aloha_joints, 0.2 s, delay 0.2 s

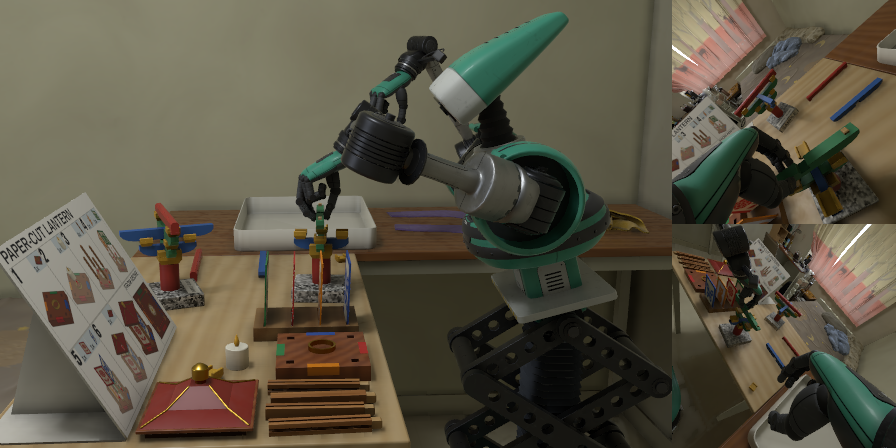R joints 143 101 -65 120 122 -108 3, 297 -367 333, 0 0 -100, 87 50 1, 40, tips 15 19 124, 24 74 125, 7 74 125, -10 40 66, -21 39 60. L joints 127 23 -87 117 75 -93 93, 457 -35 184, 0 0 -100, -100 0 0, 11, tips 15 -32 124, 23 -58 126, 6 -57 126, -9 -38 59, -21 -40 55. Torso joints 136. Base. Camera 392 1473 498, 2 -98 -22, -100 -2 0
[2.216, 0.402, -1.522, 2.034, 1.316, -1.632, 1.617, 0.11, 0.015, -0.032, 0.124, 0.023, -0.058, 0.126, 0.006, -0.057, 0.126, -0.009, -0.038, 0.059, -0.021, -0.040, 0.055, 2.498, 1.771, -1.139, 2.091, 2.122, -1.877, 0.054, 0.42, 0.015, 0.019, 0.124, 0.024, 0.074, 0.125, 0.007, 0.074, 0.125, -0.010, 0.040, 0.066, -0.021, 0.039, 0.060, 0.136, 0.000, 0.000, 0.000]

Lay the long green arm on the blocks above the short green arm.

[2.210, 0.404, -1.527, 2.038, 1.308, -1.626, 1.618, 0.00, 0.017, -0.051, 0.118, 0.022, -0.049, 0.122, 0.006, -0.049, 0.121, -0.009, -0.038, 0.059, -0.020, -0.040, 0.055, 2.498, 1.771, -1.140, 2.091, 2.122, -1.876, 0.054, 0.42, 0.015, 0.019, 0.124, 0.024, 0.075, 0.125, 0.007, 0.074, 0.125, -0.010, 0.040, 0.066, -0.021, 0.039, 0.060, 0.136, 0.000, 0.000, 0.000]
